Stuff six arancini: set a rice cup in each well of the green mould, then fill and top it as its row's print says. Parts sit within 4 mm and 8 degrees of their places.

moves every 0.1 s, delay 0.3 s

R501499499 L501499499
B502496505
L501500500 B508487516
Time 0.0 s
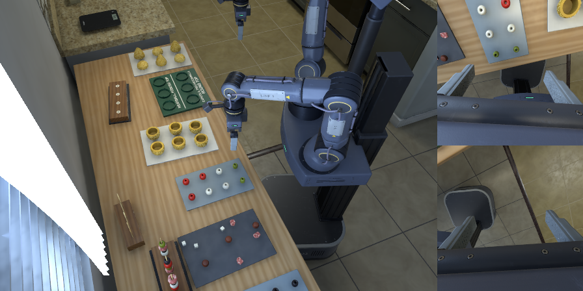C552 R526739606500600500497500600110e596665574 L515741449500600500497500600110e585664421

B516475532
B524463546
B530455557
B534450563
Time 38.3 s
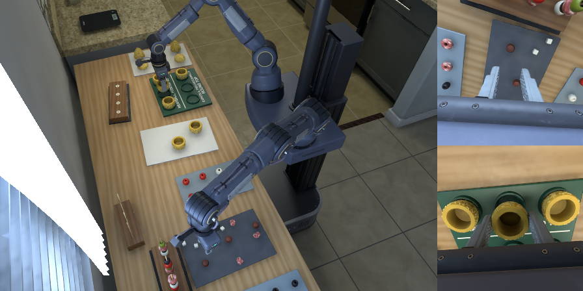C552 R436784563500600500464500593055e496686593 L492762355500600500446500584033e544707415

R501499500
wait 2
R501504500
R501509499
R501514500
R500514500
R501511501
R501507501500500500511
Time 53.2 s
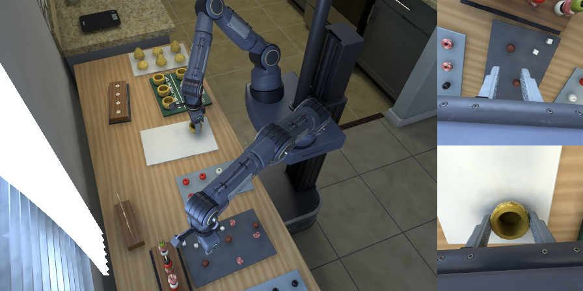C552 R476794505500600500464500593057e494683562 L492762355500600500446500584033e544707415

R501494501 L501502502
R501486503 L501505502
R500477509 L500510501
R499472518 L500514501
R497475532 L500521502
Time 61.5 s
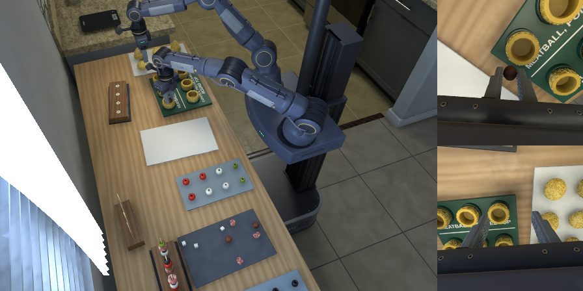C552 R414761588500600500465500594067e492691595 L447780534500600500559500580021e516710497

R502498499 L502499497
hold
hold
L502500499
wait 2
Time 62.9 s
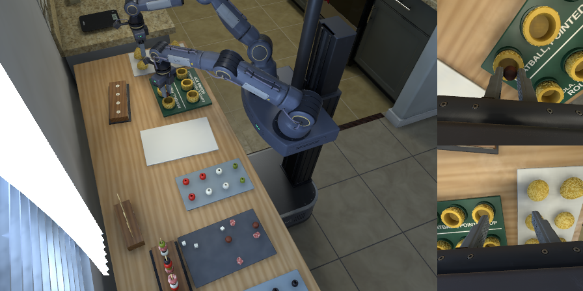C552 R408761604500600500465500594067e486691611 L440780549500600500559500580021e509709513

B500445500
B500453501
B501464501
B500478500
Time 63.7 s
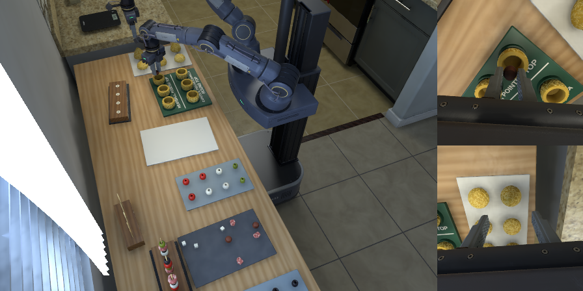C552 R394761637500600500465500594067e472691644 L427780582500600499559500581021e496708545

hold
hold
hold
L503503501
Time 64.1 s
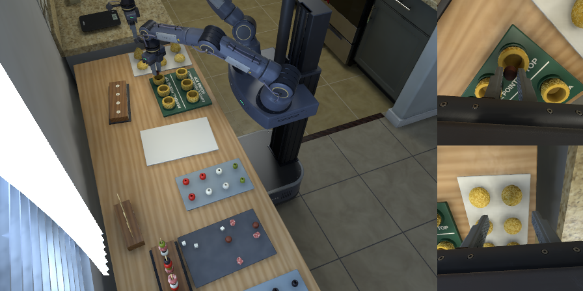C552 R394761636500600500465500594067e472691644 L427780582500600500559500581021e496709546

L504508503
L504513502
L502514500
L502512499
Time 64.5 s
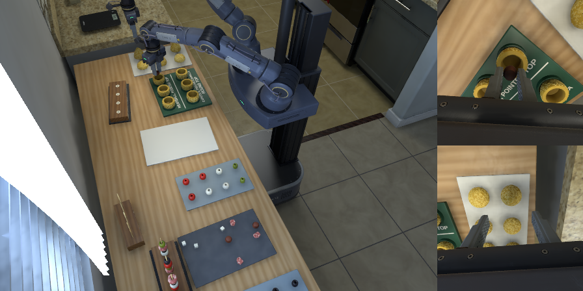C552 R395761636500600500465500594067e472691644 L428782583500600500559500581021e496709546

L501508500501500500511
hold
L502501499500500500500
L502499499
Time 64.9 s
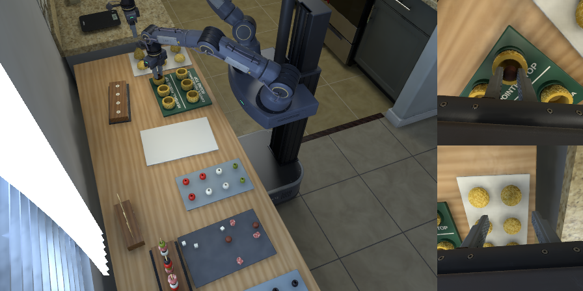C552 R394761636500600500465500594067e472691644 L428787583500600500559500581021e495711546

hold
hold
hold
hold
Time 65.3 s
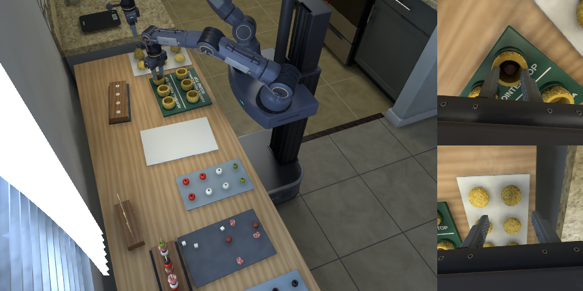C552 R394761636500600500465500594067e472691644 L428787583500600500559500581032e495711546

L502493498
L504488494
L510487481500502500500
L517489466500505500495
L521491455500506500500
L524493451500506500500
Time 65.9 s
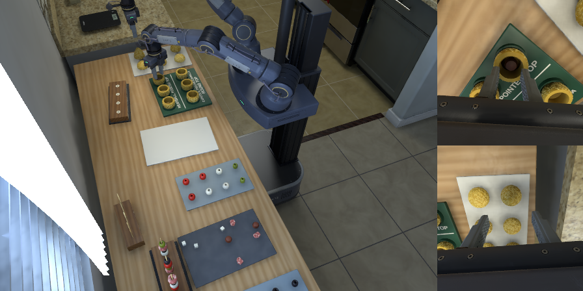C552 R394761637500600500465500594067e472691644 L430784580500600500560500580032e497706543

L524495450500505500500
L525496449500505500500
L525497449500506500500
L525496449500506500500
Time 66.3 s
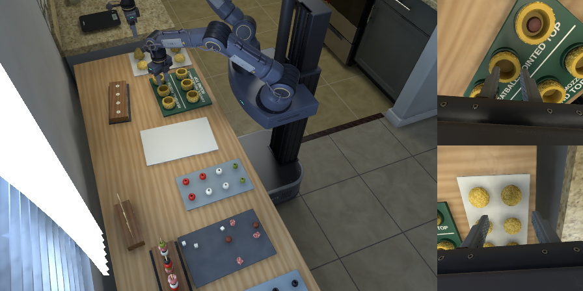C552 R394761636500600500465500594067e472691644 L438781560500600500567500575027e504692527

L524496449500506500500
L524497450500506500500
L524498449499505499500
L525498448499505499500
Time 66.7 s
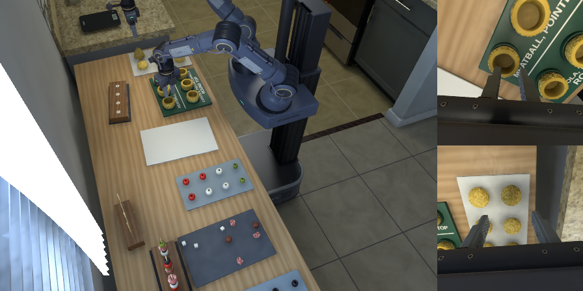C552 R395761636500600500465500594067e472691644 L448780538499600501573500569027e513683512

L524498450500506500500
L524498450500506500500
L524499450500506500500
L524499450500505500500
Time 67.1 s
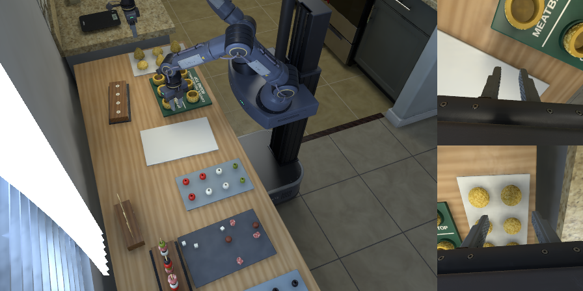C552 R394761636500600500465500594067e472691644 L458779517500600500578500562027e523679499

L525499448500505500500
L524499450500506500500
L524500450500506500500
L524500450500506500500
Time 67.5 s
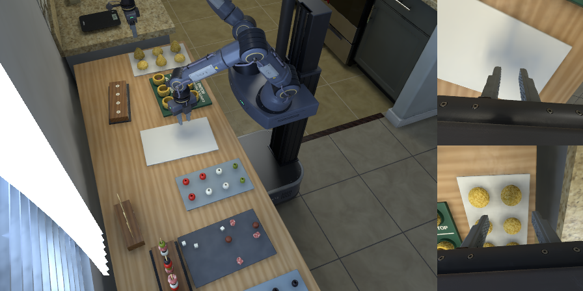C552 R395761636500600500465500594067e472691644 L468779495500600500583500556027e533676489

L525500448499505500500
L524500450499505500500
L524501450500506500500
L524501449500506500500
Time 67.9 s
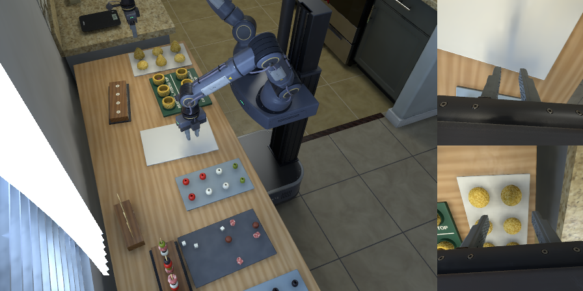C552 R395760636500600500465500594067e472691644 L478779474500600500588500548027e543676482

L525502449500506500500
L525502449499506500500
L524502449499506500500
L523503451500505500500
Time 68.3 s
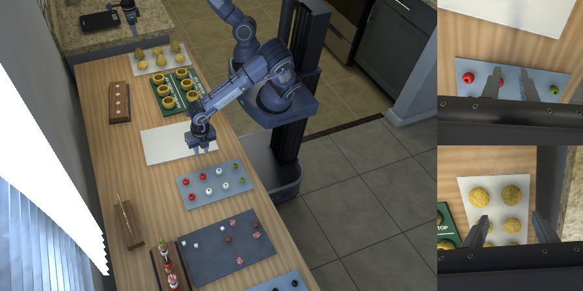C552 R395760636500600500465500594067e472691644 L488780453500600501591500541027e549678476

L524504450500505500500
L524504450499506500500
L524504450499506500500
L524505451500506500500
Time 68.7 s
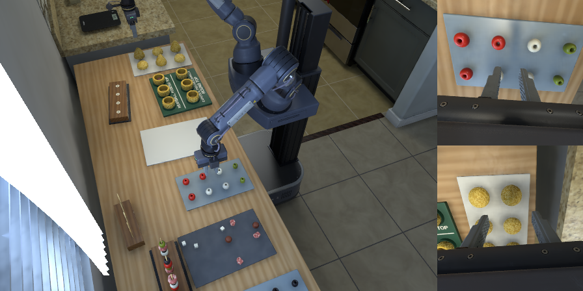C552 R395760636500600500465500594067e472691644 L497781431500600501594500533027e552682470

L524507450500506500500
L524509451499505500500
L521512456499505500500
L519514462500505500500
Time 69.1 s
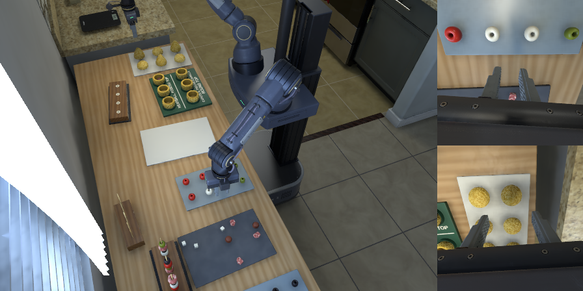C552 R395760636500600500465500594067e472691644 L507784410500600501597500525027e554690462

L512514475500504500500
L507511487
L503506495
hold
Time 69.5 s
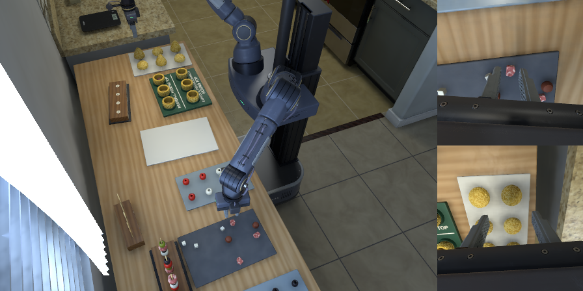C552 R395760636500600500465500594067e472691644 L515790394500600501598500518027e554700454

hold
hold
hold
L500499502
L499499503
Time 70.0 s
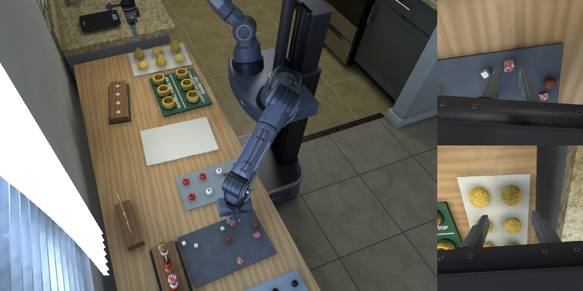C552 R395760636500600500465500594067e472691644 L515791392500600501598500518027e554702453

hold
hold
hold
L501502501500497500500
L501506500500495500500
